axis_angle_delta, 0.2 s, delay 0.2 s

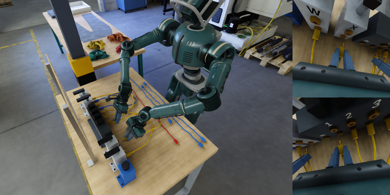R 617 17 64, 49 19 -85, -1 -97 -23, 14. L 620 161 64, 50 -19 -84, 0 -98 22, 14. Base. Camera 796 648 870, -38 -60 -70, -83 55 -2

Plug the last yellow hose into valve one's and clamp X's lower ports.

right position: 1.0 0.0 -2.2; rotation: 0.11 -0.12 0.99 0.7; gripper: 0.0
left position: 0.9 -0.1 -2.1; rotation: -0.67 -0.01 -0.74 0.8; gripper: 0.0
base: 0.0 0.0 0.0
